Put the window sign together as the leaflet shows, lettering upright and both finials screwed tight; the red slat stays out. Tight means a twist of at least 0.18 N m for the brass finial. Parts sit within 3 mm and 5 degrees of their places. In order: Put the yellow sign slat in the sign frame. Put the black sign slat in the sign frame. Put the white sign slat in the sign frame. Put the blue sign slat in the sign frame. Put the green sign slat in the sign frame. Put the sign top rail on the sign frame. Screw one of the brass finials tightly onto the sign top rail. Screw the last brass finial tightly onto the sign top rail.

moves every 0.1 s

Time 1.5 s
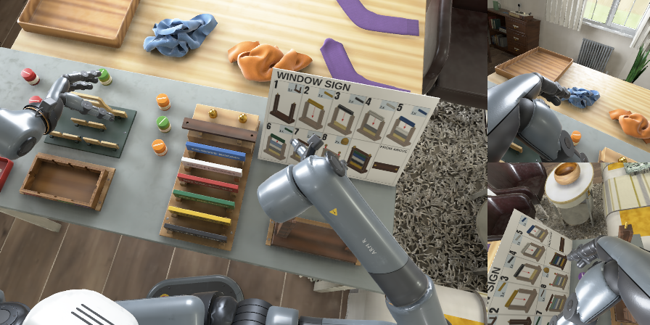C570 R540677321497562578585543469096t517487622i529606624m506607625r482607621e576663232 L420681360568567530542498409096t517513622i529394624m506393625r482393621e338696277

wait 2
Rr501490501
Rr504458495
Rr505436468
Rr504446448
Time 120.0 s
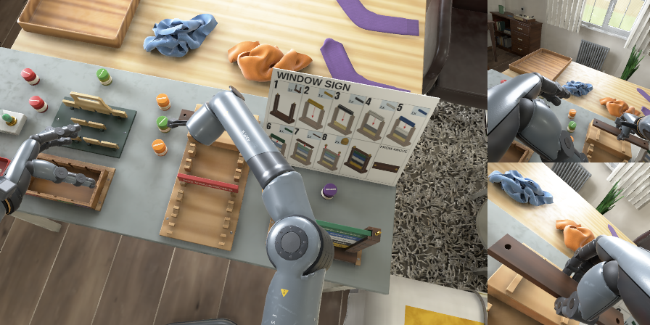C570 R484721365500600501526499597029t516525623i526570624m506570624r487541560e524649270 L424661315568567530542498409096t517513622i529394623m506393625r482393621e342677231

R507454471
R507455468
R507456468
R510457467r500501499
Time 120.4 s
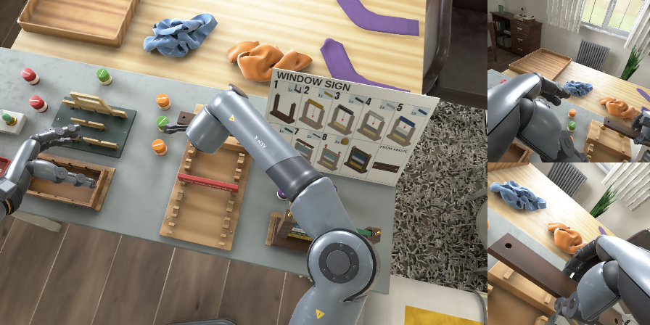C570 R487702352500600501526499597029t516525623i526570624m506570625r487542557e537635263 L424661315568567530542498409096t517513622i529394623m506393625r482393621e342677232

R513459465e527473475
R519465464
R526473462
R534482462
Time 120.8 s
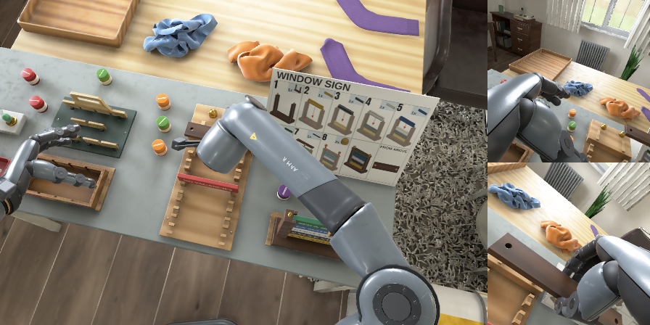C570 R497689336500600501525499597029t516525623i526570624m506570625r486542556e551626250 L424661315568567530542498409096t517513622i529394623m506393625r482393621e342677231

R539490463
R541496465
R542499465
R543500465
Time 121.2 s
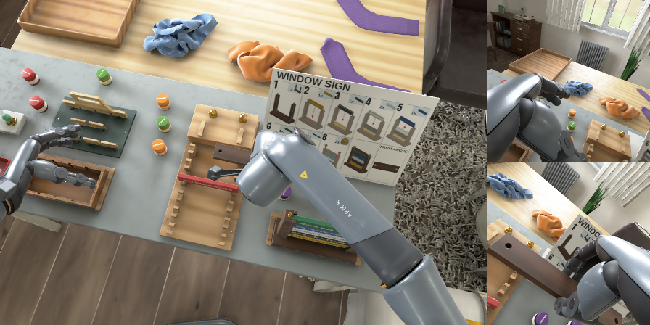C570 R514687321500600501525499597029t516525623i526570624m506570625r486542556e566627232 L424661315568567530542498409096t517513622i529394623m506393625r482393621e342677231

R543500465
R543500466
R543500466
R543500466
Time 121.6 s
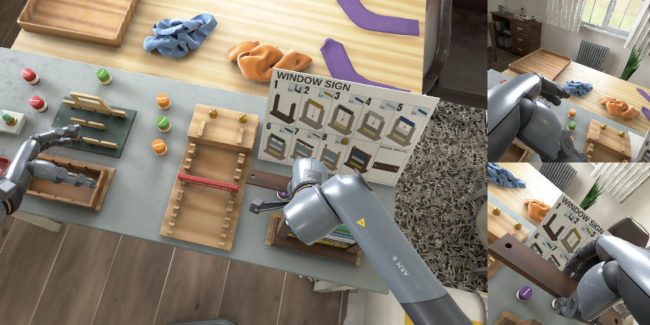C570 R532687306500600501525499597029t516525623i526570624m506570625r486542556e575632210 L424661315568567530542498409096t517513622i529394623m506393625r482393621e342677231

R543500465
R541501467e504520448
R537502470499500500500
R527506478
